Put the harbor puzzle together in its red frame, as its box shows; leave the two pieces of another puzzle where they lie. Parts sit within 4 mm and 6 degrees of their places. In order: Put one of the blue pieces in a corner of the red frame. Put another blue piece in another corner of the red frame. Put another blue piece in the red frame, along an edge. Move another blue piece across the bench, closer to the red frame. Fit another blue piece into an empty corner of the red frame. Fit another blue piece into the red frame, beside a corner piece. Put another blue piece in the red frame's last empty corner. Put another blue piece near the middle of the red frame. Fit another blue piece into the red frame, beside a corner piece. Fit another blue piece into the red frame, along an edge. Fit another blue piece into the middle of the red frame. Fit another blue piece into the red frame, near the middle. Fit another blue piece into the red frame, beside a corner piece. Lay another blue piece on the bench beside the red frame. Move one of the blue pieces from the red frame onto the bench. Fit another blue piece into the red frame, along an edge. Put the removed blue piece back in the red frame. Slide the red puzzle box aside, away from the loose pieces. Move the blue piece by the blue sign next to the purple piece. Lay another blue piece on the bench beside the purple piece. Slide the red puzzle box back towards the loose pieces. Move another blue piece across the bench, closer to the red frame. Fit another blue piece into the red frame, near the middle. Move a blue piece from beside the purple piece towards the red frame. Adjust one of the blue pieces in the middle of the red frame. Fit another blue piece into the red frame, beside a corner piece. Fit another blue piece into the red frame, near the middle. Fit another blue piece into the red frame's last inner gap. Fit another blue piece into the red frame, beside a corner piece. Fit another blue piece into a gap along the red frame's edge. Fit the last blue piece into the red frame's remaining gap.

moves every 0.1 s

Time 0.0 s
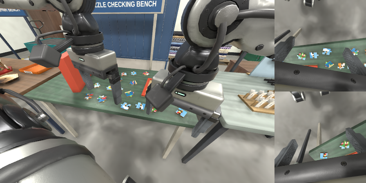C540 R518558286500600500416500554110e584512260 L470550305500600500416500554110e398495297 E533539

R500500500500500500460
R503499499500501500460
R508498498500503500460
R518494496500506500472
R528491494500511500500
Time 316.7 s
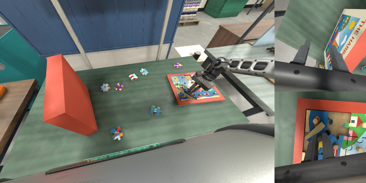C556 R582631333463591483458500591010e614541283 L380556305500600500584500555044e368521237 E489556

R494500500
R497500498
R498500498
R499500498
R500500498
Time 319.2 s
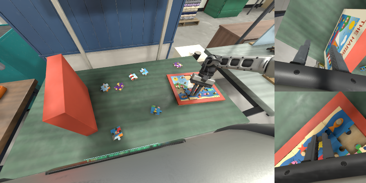C556 R586631329484591463408500540010e609542290 L380555305500600500584500555044e368521237 E489556

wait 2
R500502500
R500504500
R500504500
R500504500
R500505500
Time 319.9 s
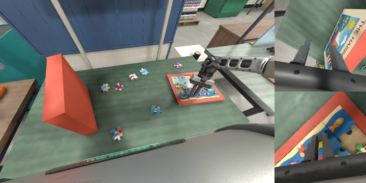C556 R586632329483591463408500540010e609542290 L380555305500600500584500555044e368521237 E489556

R500505500
R500503500
hold
hold
R500501500500500500517
hold
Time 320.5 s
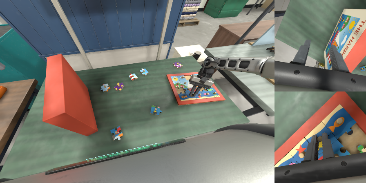C556 R586634329483591463408500540010e608543291 L380555305500600500584500555044e368521237 E489556

hold
hold
R500497500
R500491500
R498482499500500500517
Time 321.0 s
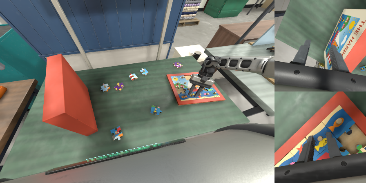C556 R586631329483591463408500540029e609542290 L380555305500600500583500555044e368521237 E489556

R494474497
R486473494501500500500
R477479489501500499500
R467486484501500499500
R456491479501500499500e502494498
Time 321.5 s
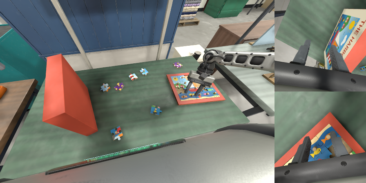C556 R574620323485592464408500540044e613538286 L380555305500600500584500555044e368521237 E489556

R448494475502500499500e499496502
R442495474503500499500e495497508
R441495473
R441495472502501500500
R441497472503501499500
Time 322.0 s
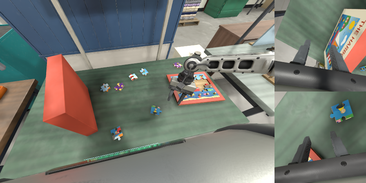C556 R544618309486594469409500540044e609537291 L380556305499600500584500555044e368521237 E489556

R441498472504500499500
R441499473503500499500
R441500473503501499500e460509534
R441502472503501499500e451509535
R441503472503501499500e443512532
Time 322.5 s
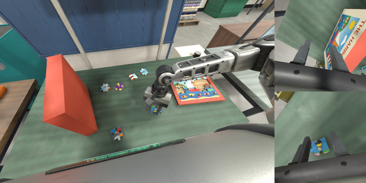C556 R512618294489596475409500540044e590542308 L380555305499600500584500555044e368521237 E489556

R441504472503501499500e439517526
R441505473503501499500e435518520
R441506473503500499500
R441506473503500499500
R446507474
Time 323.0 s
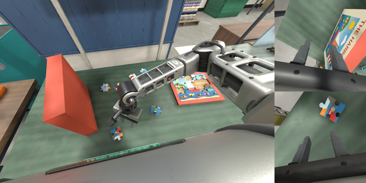C556 R484621281492598480409501541044e554551317 L380555305499600500584500555044e368521237 E489556

R454509478501500500500
R467511484501500500500
R481512491
R492510497
R498505500
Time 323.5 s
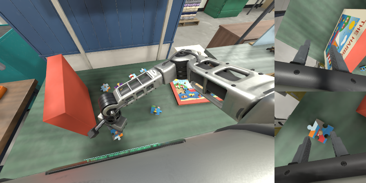C556 R468626274492598481409500541044e537557314 L380555305499600500584500555044e368521237 E489556

hold
hold
R500504499500500500489
R500509499
R500516499500500501500
R499521498
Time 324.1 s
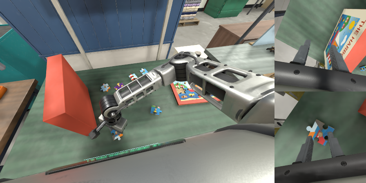C556 R468630274491598481409500541033e537559313 L380555305500600500584500555044e368521237 E489556

R500519498
R499512499500500500489
R500506499
R500502500500500500478
hold
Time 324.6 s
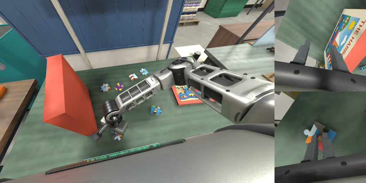C556 R468636273491598481409500541010e536562312 L380555305500600500583500555044e368521237 E489556

hold
R500500500
R500499500
R500494500
R500486500500501500500
R503476501500504500500
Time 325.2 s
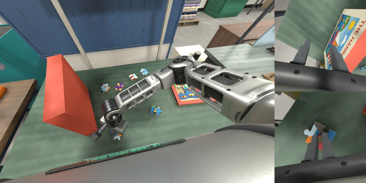C556 R468633273491598481409500541010e536561312 L380555305500600500584500555044e368521237 E489556

R507468503500508500500
R514470507500512500500
R522477511500514500500
R533485517500518500500
R542491522500523500500
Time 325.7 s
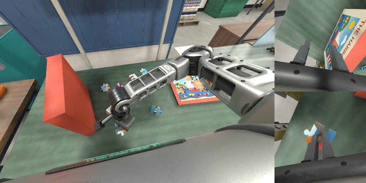C556 R478620278486598484421499561010e550554316 L380556305500600500584500555044e368521237 E489556

R551495526499530500500
R556496529500535500500
R559496530500539499500e576488478
R559496530500542499500e572485470
R559496531500545500500
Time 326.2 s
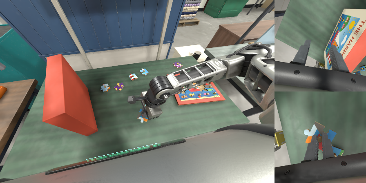C556 R507617293479598495475499597010e588549307 L380555305500600500584500555044e368521237 E489556

R560497531499547500500
R560498530499548500500
R560498531500548499500
R560499531500548499500
R560501531500549500500
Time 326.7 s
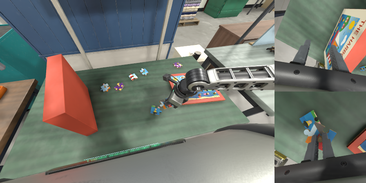C556 R536616307481598511551500586010e614541282 L380555305500600500584500555044e368521237 E489556

R560502530500549500500
R560502531500548499500
R560503530500546499500
R560505530500545500500
R559505530500543500500
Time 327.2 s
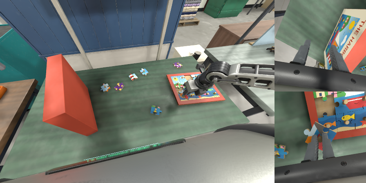C556 R571617325498598521600501507010e621535269 L380555305500600500584500555044e368521237 E489556

R559505530500540500500
R559505530500537500500
R559506529500534500500
R554507527500529499500
R547509524500523499500e495504515
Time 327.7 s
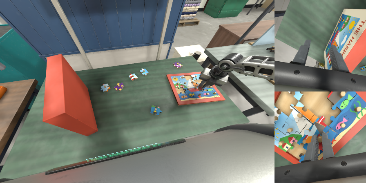C556 R602621340511598518583501444010e620536270 L380555305500600500584500555044e368521237 E489556

R534516518500516499500e493505517
R521521512500509500500
R510522504500504500500
R503516501
R500509500
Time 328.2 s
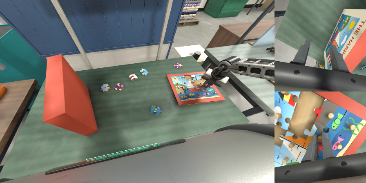C556 R613630346513598515572501431010e617539277 L380556305499600500584500555044e368521237 E489556

R499503500
hold
hold
R500500500
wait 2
R500501500500499500500
R499502501
R499502501500499500500
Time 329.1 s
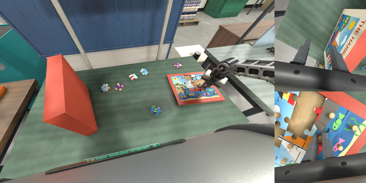C556 R612631346513598516573501432010e617540277 L380556305500600500584500555044e368521237 E489556

hold
hold
R501500500
R501501500
hold
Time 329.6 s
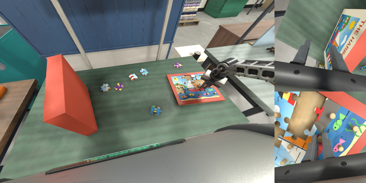C556 R612632346513598516573501432010e617540277 L380556305500600500584500555044e368521237 E489556

hold
hold
R500500500500499500500
hold
R500501499
R500502499
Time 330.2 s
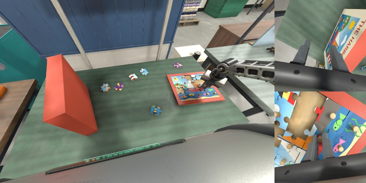C556 R612632346513598516574501433010e617540277 L380556305500600500584500555044e368521237 E489556

R500502500
hold
R500501500
hold
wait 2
R499502501
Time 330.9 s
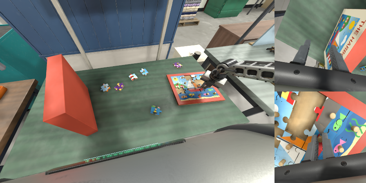C556 R612633346513598516574501433010e617540278 L380556305500600500584500555044e368521237 E489556

R499503501
R500504500
R500504500
hold
hold
hold
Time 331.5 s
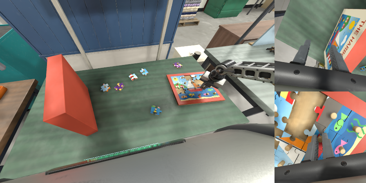C556 R612634346513598516574501433010e616541278 L380556305500600500584500555044e368521237 E489556

R500501500500500500517
hold
hold
hold
R500497500
R500491500
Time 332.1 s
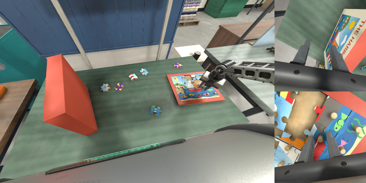C556 R612634346513598516574501433027e616541278 L380556305500600500584500555044e368521237 E489556

R498482500500499500517
R493474500500498500500
R484473500500496500500
R472478501501493499500
R459485501501490499500
